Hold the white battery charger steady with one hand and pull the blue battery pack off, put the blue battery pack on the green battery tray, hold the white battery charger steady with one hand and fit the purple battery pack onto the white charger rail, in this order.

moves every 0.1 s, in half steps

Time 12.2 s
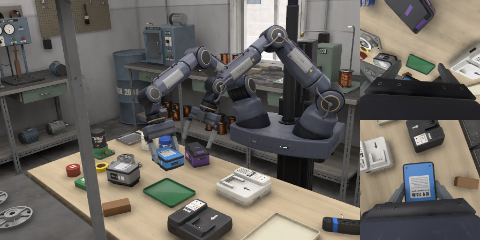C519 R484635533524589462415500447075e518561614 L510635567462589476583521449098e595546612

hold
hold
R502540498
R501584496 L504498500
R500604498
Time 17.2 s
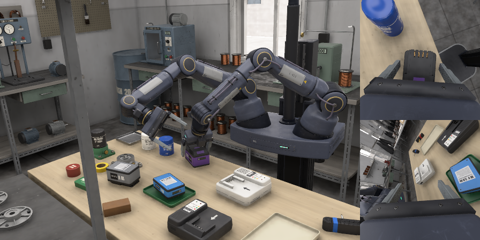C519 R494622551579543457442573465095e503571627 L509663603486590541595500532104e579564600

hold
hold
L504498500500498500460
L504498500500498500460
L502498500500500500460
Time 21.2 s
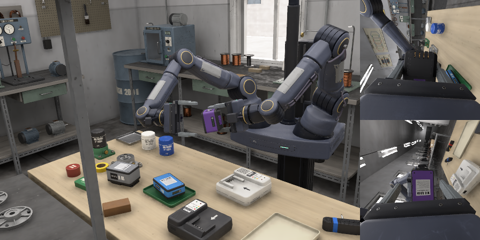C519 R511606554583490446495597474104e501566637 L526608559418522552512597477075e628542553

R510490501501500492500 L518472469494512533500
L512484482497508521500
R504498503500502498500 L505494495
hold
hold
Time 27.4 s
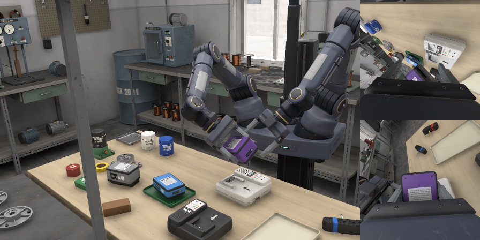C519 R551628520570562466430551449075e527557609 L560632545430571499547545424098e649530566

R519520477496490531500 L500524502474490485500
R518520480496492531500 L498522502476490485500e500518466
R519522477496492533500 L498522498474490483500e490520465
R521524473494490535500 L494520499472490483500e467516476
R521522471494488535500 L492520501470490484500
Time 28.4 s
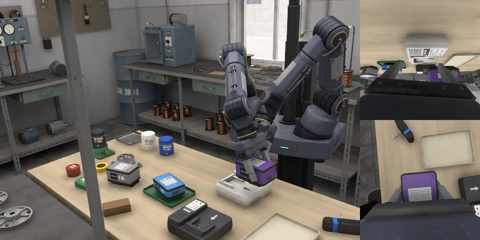C519 R562642505529590468426500433075e553557596 L557643544457576451566490426098e629537560

hold
L500498502
hold
hold
R499494504
R497492506
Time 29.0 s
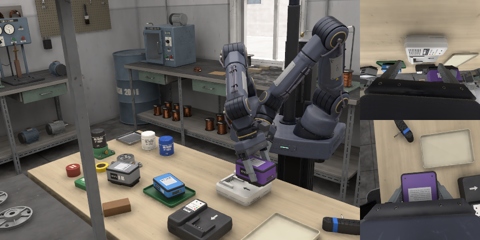C519 R561642505529590468426500433075e553557596 L558643544457575450566489426098e629537561

hold
hold
hold
R499516504 L489540489
R499536506 L479574476
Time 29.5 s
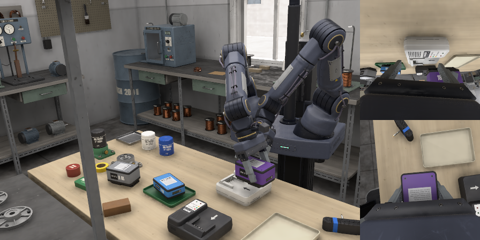C519 R561644506529590468426500433075e552557596 L556649542457576450566489426098e626539559

R497540506 L485560480
R499526504 L501526490
R503518506 L508516501500500502500
R500514504 L506522503504498501500
R498506502 L504518500
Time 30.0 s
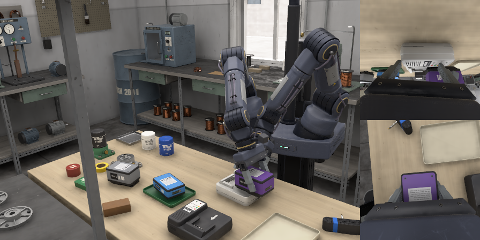C519 R561652507529590468426500433075e551560594 L555655540456575450567490426098e620545553

hold
hold
hold
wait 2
R502496500
hold
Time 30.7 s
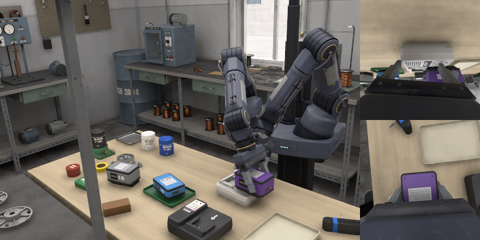C519 R561652506529590468426500433075e551561593 L555656540457575450567489426099e619546554

hold
hold
R498498502
R496500502
R493502507
R489500511
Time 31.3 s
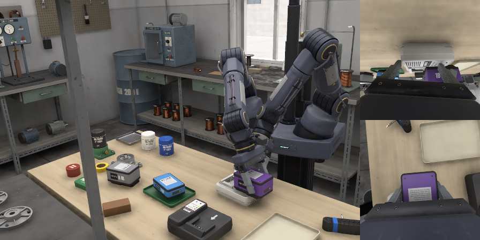C519 R560653507529590468426500433075e550561593 L555656540457575450567489426099e619546554

R484498518
R483498522
R486498516
L506516499
hold
hold
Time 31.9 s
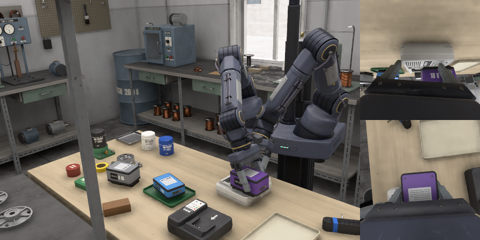C519 R557653510529590468426500433075e548559595 L555656540457575449567489426099e619546554

R484498518
R472496532 L506518499
R463498541 L508518499508496501500
R465500541 L510518497508494501500
R467502538 L515520494506492499500
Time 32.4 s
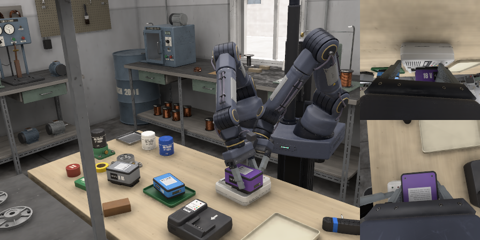C519 R553653515530590467426500433074e544556599 L554655540456575450567490426099e619546553

R470502534 L517520494506490499500
R472504536 L521520491
R474504535 L523520491508486497500
R483502526 L521520489506488497500
R492500517 L517520490506490499500
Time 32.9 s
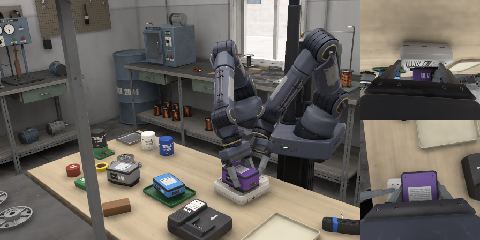C519 R550653517528590466423499436075e544555601 L554655541455574451566490425100e619546553

R494500515 L515520490
L515520492506490497500
hold
hold
R493498509502502502500 L511520495506494497500
R495498505502510502500 L508522497
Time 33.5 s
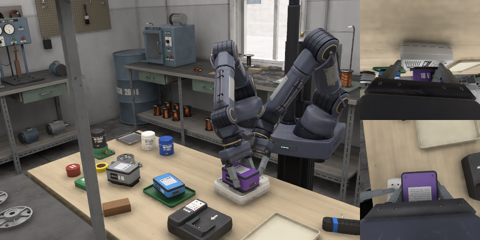C519 R550653517528590466423499436075e544555600 L554655541455574451566490425100e619546553

R493498507502510500500 L512522497506492497500
R490500515 L515520494506488497500e494514487
R487502522 L519520492506486497500
R481504529 L521520489506486497500
R478506531
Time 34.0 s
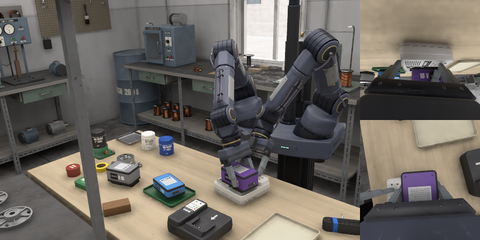C519 R549653517526590464420499439075e544554601 L554655541456574450566490426100e619546553

R478506533
R478506531
hold
R489504522 L515522490506488497500
R494500515 L511522495506490499500
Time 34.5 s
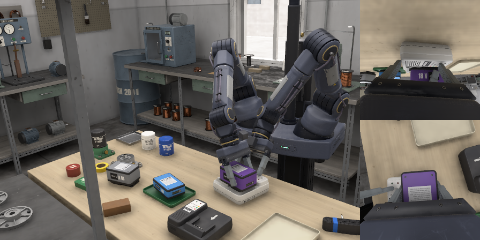C519 R548653518526589463419500441075e543553602 L554655541455575451566490425101e619546553

R496500513
hold
hold
R492500513504500501500 L511522495506490497500
R490502515504506501500 L513522490506488497500
R485502522 L517522490506486497500
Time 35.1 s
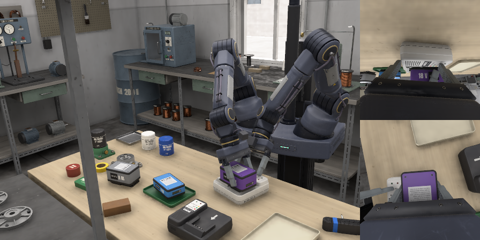C519 R548653518525590464418499442075e544554602 L554655541455574451566490425101e619546553

R481504529 L519522488504484498500
R476508535 L520520485
R477508539 L520522483506484497507
R478508537
L520522483504482498500
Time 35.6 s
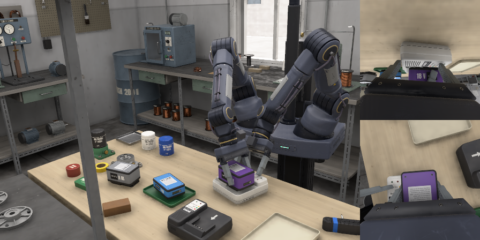C519 R546653520524589462417499445075e543552603 L554655541455575451565490425101e619546553

R491504521 L515522488504484498500
R498500512 L511522493506488499500
R499498510 L509522493
R499498510
hold
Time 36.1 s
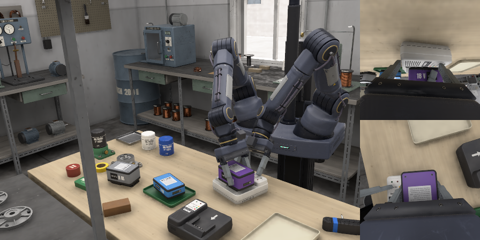C519 R546653520524590463416499445075e544553603 L554655541455575451565490425101e619546553

L509520495506490499500
R499498510 L507520495
R502496504 L504520500506494499500
R504494498 L500518504506496499500
hold
R500492502
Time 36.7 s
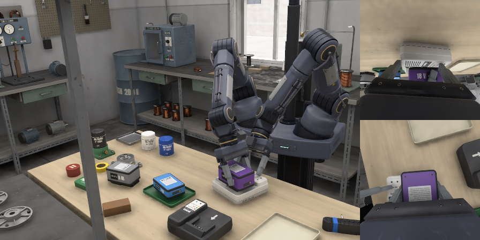C519 R546653519524590464417500444075e544553602 L554656541456575450566489426101e618546553

hold
hold
R500492504502498500520
hold
hold
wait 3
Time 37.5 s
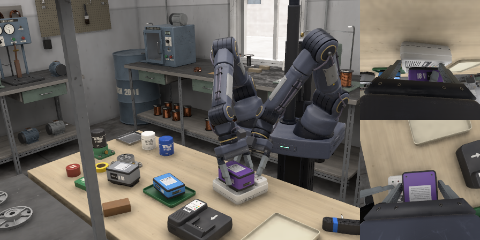C519 R546652520524590464417500444095e544552603 L554656541456575450566489426101e618546553

R500504502
hold
R495482509 L501502506506500499500
R487446522 L497478510504500500500
R482420532 L500456514500500500500
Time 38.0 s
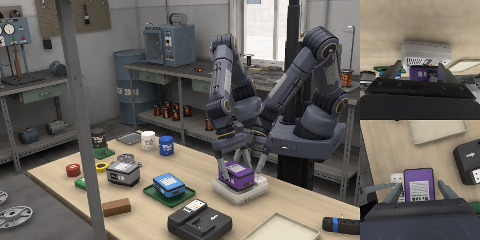C519 R544645522524590464417500444095e544549606 L553652542456575451566490426098e620544555

R484412532 L506450515
R485422528 L516452516
R487434522 L529442521
R490446517 L537430526
R492450515 L542424527
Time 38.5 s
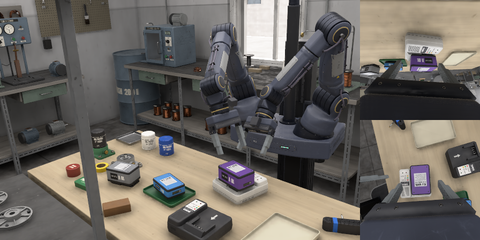C519 R540626529524590464417500444095e545540617 L560636548456575451566490426098e633534564

R495464511 L535440522
R499484504 L515474510
L502494502
hold
hold
hold
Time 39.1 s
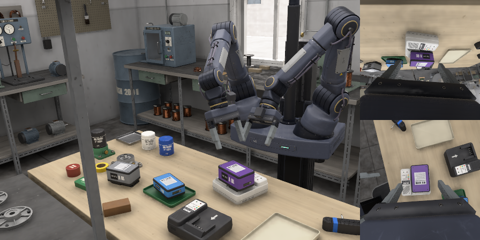C519 R540623529524590465417500444095e545538619 L563630549456575451566489426098e642530569

hold
R502502504
hold
hold
hold
hold
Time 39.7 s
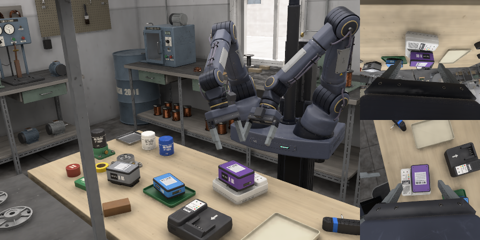C519 R540623530524590465417500444095e545538620 L563631549457575451566489426098e642530569

hold
hold
hold
hold
hold
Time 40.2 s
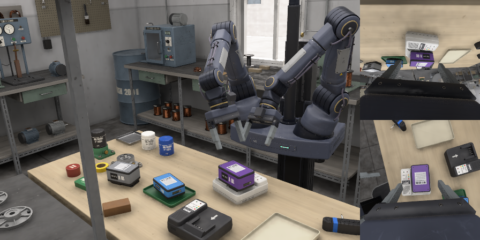C519 R540623530524590465417500444095e545538620 L563631549457575451566489426098e642530569

done
